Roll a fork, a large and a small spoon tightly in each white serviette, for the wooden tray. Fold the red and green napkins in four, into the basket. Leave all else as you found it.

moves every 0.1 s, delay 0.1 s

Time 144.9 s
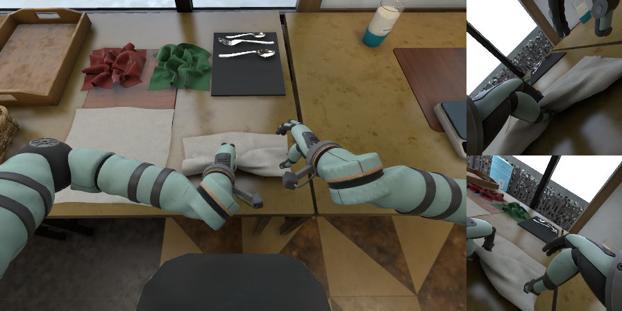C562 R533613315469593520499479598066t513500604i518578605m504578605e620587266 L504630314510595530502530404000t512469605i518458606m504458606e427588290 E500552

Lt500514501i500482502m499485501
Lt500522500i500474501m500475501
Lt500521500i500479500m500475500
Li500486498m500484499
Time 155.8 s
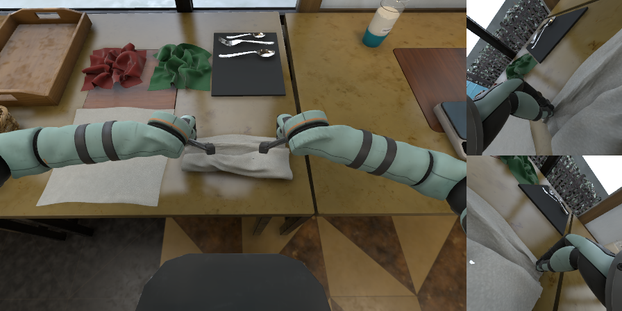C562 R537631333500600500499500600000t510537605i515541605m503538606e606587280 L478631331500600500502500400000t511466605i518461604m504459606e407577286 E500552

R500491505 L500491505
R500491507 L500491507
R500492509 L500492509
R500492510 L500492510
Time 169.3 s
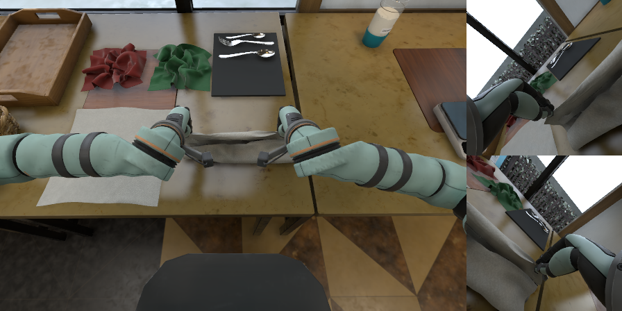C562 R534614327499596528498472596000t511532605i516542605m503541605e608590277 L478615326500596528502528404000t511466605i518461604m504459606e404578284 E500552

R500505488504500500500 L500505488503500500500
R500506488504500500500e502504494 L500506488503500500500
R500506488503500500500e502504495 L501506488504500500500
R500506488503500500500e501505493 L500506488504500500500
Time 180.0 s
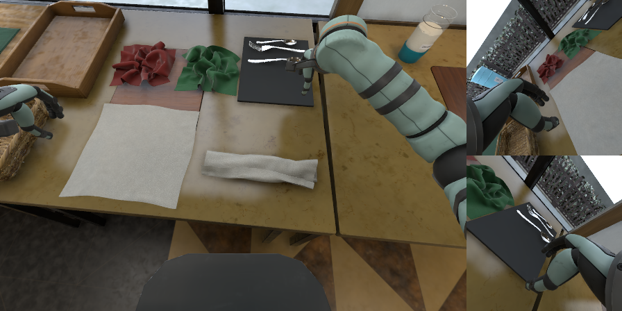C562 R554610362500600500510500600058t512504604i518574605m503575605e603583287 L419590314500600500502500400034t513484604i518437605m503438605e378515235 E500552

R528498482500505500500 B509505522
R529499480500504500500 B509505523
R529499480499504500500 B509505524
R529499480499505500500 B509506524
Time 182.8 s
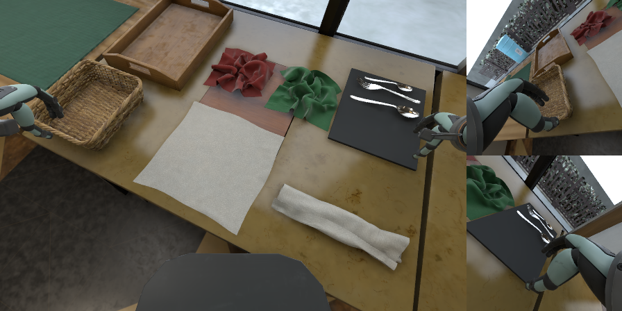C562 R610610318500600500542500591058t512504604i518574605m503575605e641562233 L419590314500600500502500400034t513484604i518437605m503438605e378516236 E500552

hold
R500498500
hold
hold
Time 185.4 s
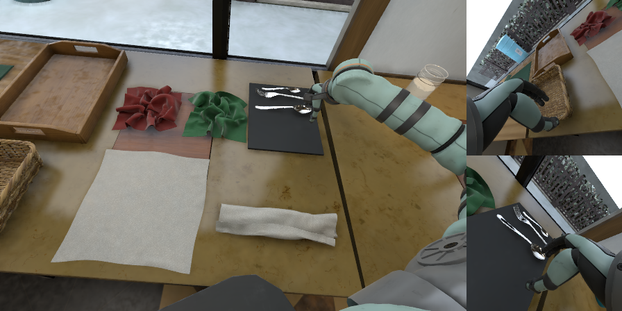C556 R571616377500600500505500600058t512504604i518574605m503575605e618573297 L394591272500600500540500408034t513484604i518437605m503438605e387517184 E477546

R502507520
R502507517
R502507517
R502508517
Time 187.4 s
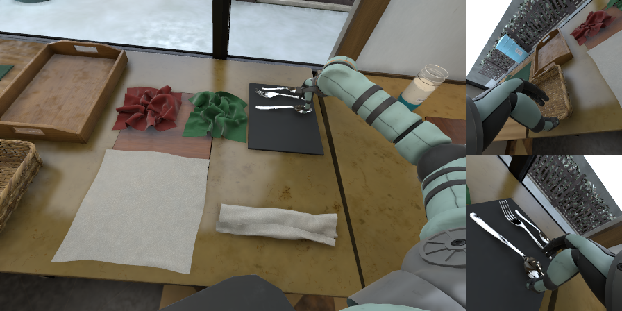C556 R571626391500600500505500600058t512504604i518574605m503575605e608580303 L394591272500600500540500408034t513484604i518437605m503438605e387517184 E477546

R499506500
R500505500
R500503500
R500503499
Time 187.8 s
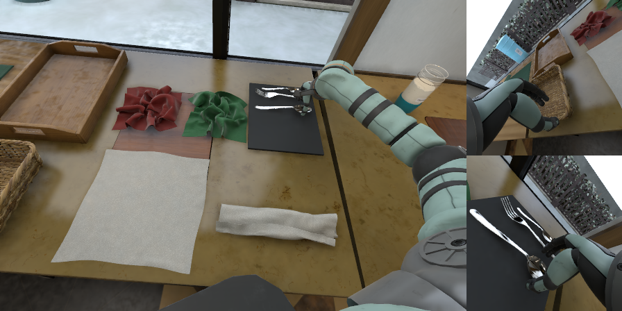C556 R571629392500600500505500600058t512504604i518574605m503575605e607581303 L394591272500600500540500408034t513484604i518437605m503438605e387517184 E477546

R500503499
R500503499
R500503499
hold
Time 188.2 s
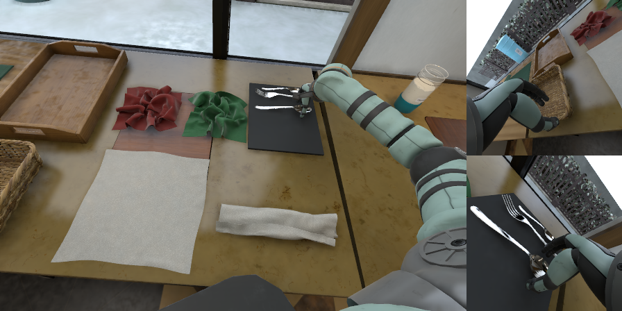C556 R571631392500600500505500600058t512504604i518574605m503575605e606582303 L394591272500600500540500408034t513484604i518437605m503438605e387517184 E477546

hold
hold
Rt500506500i500495500m500495500
hold
Rt500506500i500495500m500495500
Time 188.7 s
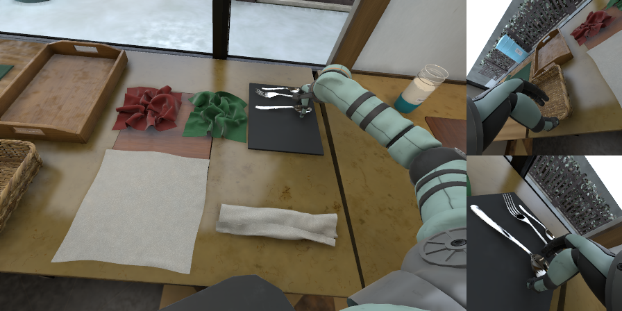C556 R571631392500600500505500600051t512508604i518571605m503572605e606582303 L394591272500600500540500408034t513484604i518437605m503438605e387517184 E477546

Rt500505500i500495500m500495500
Rt500505500i500495500m500495500
Ri500495500m500495500
Rt500504500i500495500m500495500
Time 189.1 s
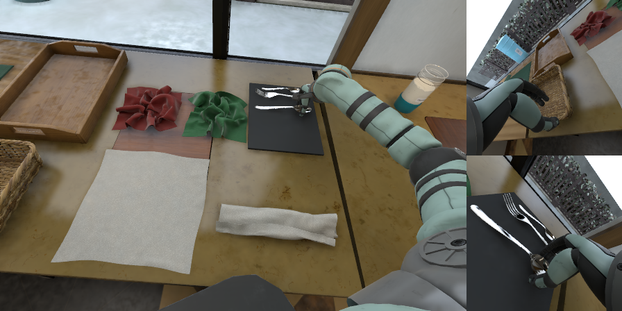C556 R571631392500600500505500600040t513513604i518565605m503566605e606582303 L394591272500600500540500408034t513484604i518437605m503438605e387517184 E477546

Rt500504500i500495500m500496500
Rt500504500i500495500m500496500
Rt501500500i500499500m500501500
Rt500505499i500497499m500499500
Rt501510499i500495499m500498500
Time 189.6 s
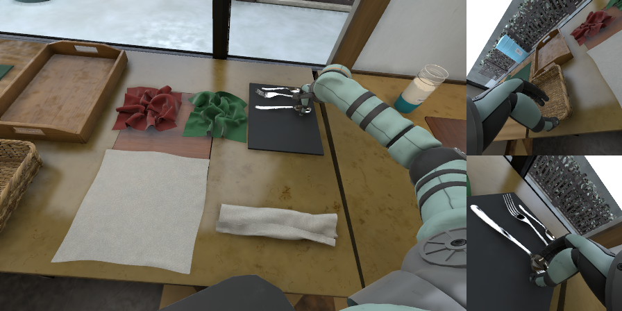C556 R571631392500600500505500600036t513514604i518562605m503564605e606582303 L394591272500600500540500408034t513484604i518437605m503438605e387517184 E477546

Rt501513498i500493498m500496499
hold
Rt500512498i499491499m500494499
Ri499491499m500495499
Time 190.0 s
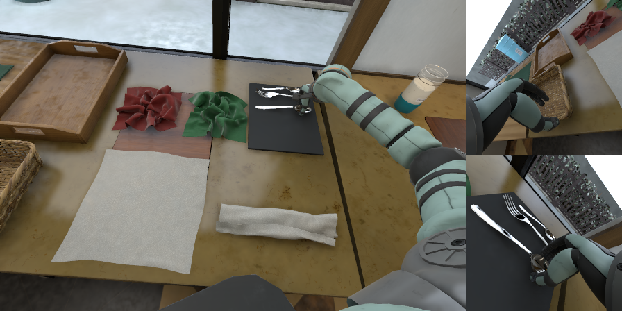C556 R571631392500600500505500600034t513516604i518561605m503563605e606582303 L394591272500600500540500408034t513484604i518437605m503438605e387517184 E477546

hold
Rt501513498
hold
R501497499
R501494499
R500491499
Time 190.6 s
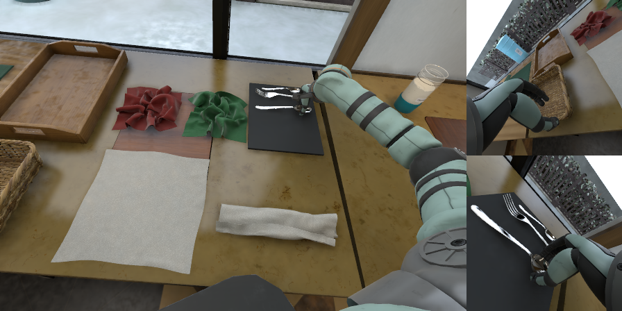C556 R571630392500600500505500600034t513516605i518561606m503563605e607582303 L394591272500600500540500408034t513484604i518437605m503438605e387517184 E477546

R500490499
R500491499
R500491499
R500491499
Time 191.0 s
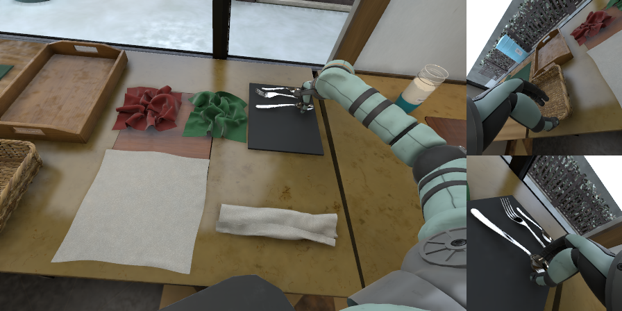C556 R571627392500600500505500600034t513516605i518561606m503563605e607580304 L394591272500600500540500408034t513484604i518437605m503438605e387517184 E477546

R500491499
R500492499
hold
hold
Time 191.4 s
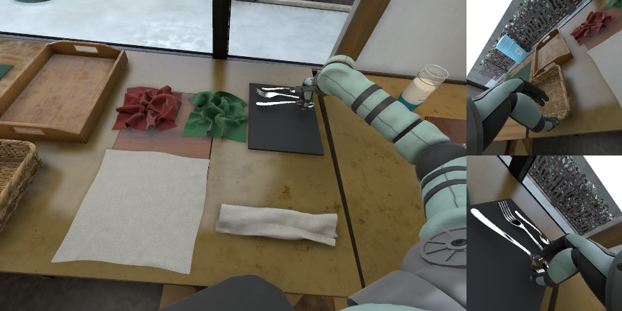C556 R571624392500600500505500600034t513516605i518561606m503563605e608579304 L394591272500600500540500408034t513484604i518437605m503438605e387517184 E477546

hold
R499496491
R498494483
R498494480
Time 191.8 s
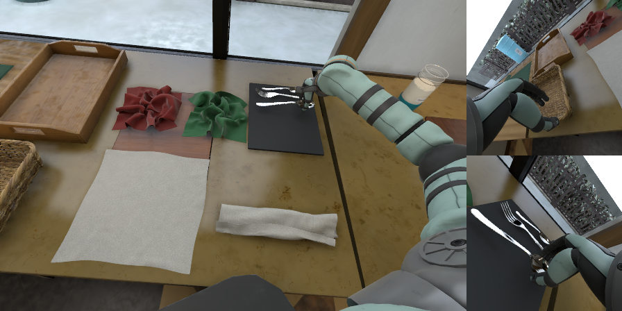C556 R570623388500600500505500600034t513516605i518561606m503563605e610579302 L394591272500600500540500408034t513484604i518437605m503438605e387517184 E477546

R497495480
R495496475
R493496469
R492497466
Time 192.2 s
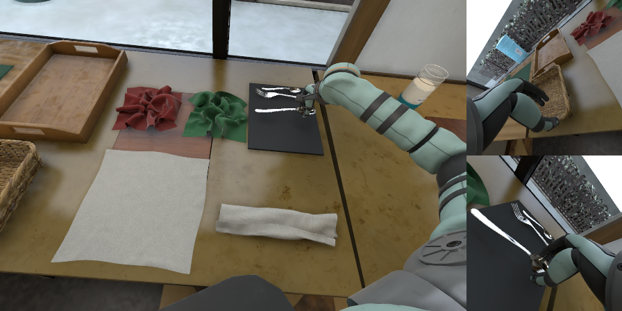C556 R568622377500600501505499600034t513516605i518561606m503563605e616577297 L394591272500600500540500408034t513484604i518437605m503438605e387517184 E477546

R492497465
R492497465
R492498465
R492498466
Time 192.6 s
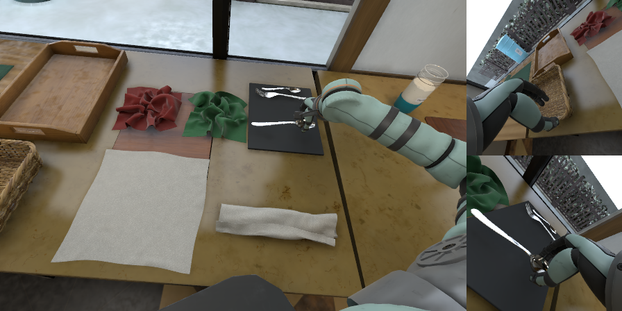C556 R565622363500600501505499600034t513516605i518561606m503563605e621576291 L394591272500600500540500408034t513484604i518437605m503438605e387517184 E477546

R490497467
R483498469
R475499471
R470499473
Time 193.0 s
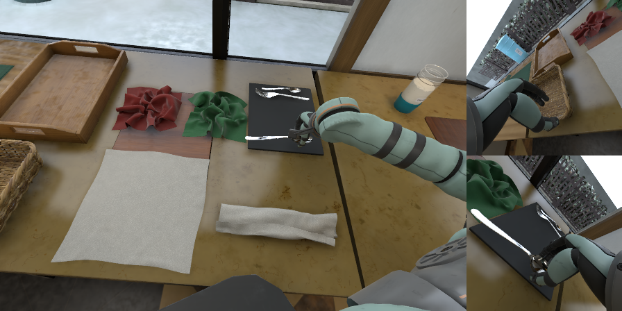C556 R557621349500600501505499600034t513516605i518561606m503563605e622578288 L394591272500600500540500408034t513484604i518437605m503438605e387517185 E477546

R469498474
R465499479
R461500484
R459500487
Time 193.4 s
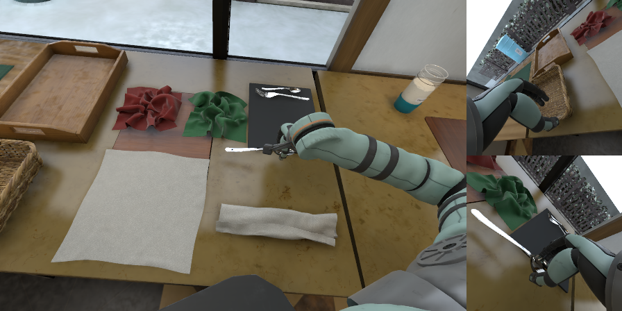C556 R542622340500600501505499600034t513516605i518561606m503563605e612588293 L394591272500600500540500408034t513484604i518437605m503438605e387517185 E477546

R459500488
R459500487t500513497
R460500487
R460500487
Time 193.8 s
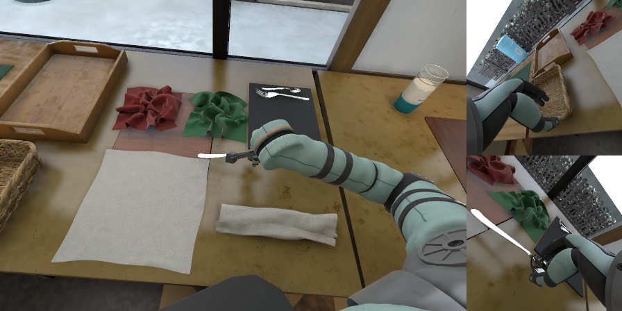C556 R524622334500600500505499600034t512516604i518561606m503563605e594599299 L394591272500600500540500408034t513484604i518437605m503438605e387517184 E477546

R459500487
R459499487e455515503
R460499487e456512501
R460500487e456511498
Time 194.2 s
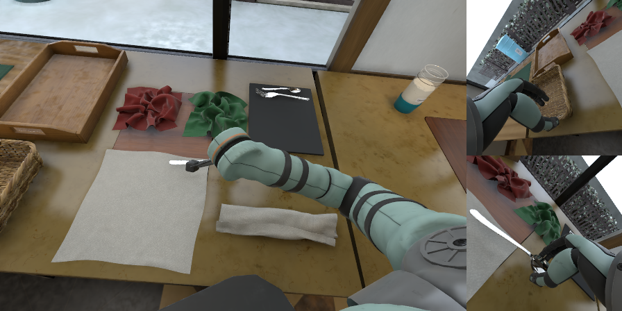C556 R506623329500600500505500600034t512516604i518561606m503563605e574606299 L394591272500600500540500408034t513484604i518437605m503438605e387517184 E477546

R460500487e457509496
R460500487500499501500e458505495
R462500488e462501496
R471502490e473497500
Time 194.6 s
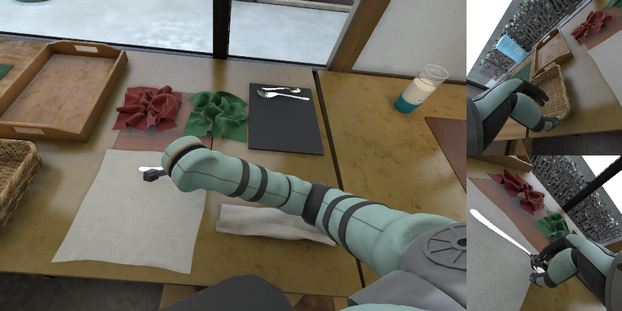C556 R488624323500600500505500600034t512516604i518561606m503563605e556609296 L394591272500600500540500408034t513484604i518437605m503438605e387517184 E477546

R480504494e483495504
R485505496e488494505
R486505496e488494505
R485504496e487494504
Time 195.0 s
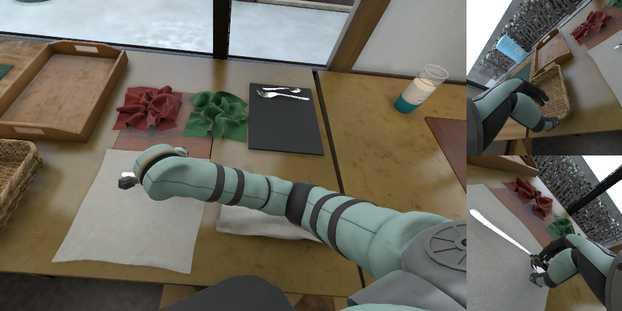C556 R480627321500600500505500600034t512516604i518561606m503563605e549608297 L394591272500600500540500408034t513484604i518437605m503438605e387517184 E477546

R485504496e488495503
R492504497e493495504
R498504498e499497504
R501503500e501498503
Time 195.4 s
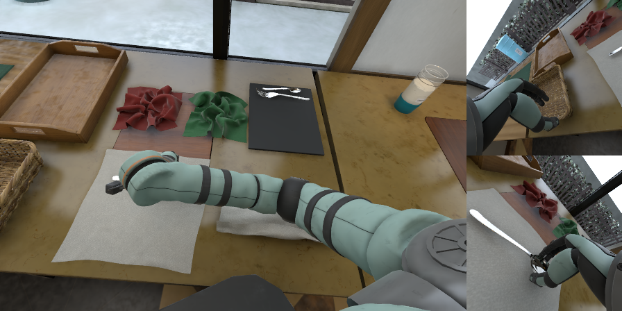C556 R475629320500600500504500600034t512516604i518561606m503563605e547606298 L394591272500600500540500408034t513484604i518437605m503438605e388517184 E477546

R502503500e501498503
R502504499e501498503
R501503499e501498503
R501501500
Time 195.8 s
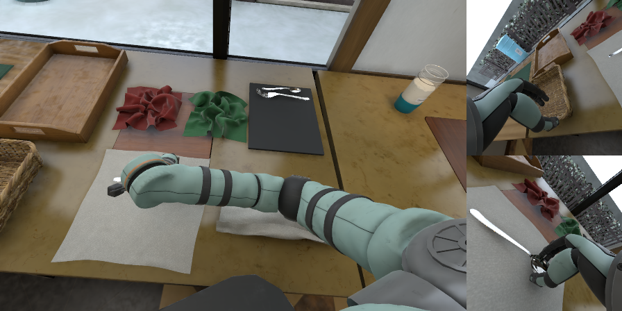C556 R475631320500600500504500600034t512516604i518561606m503563605e547606299 L394591272500600500540500408034t513484604i518437605m503438605e387517184 E477546

hold
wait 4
R502498499
Rt502513498
hold
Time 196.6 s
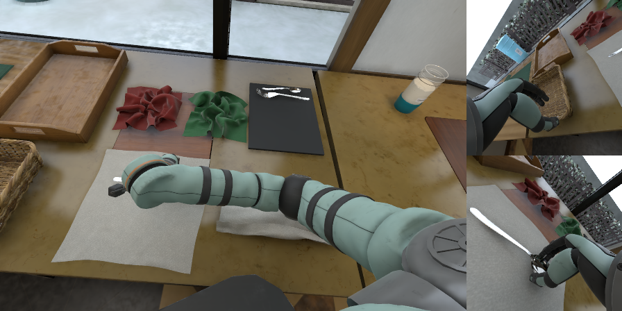C556 R476632320500600500504500600034t512516604i518561606m503563605e548606299 L394591272500600500540500408034t513484604i518437605m503438605e388517184 E477546

hold
Rt500506499i500496499m500498499
Rt499500500i500499500m500500501
Rt499499500i500501500m500501500
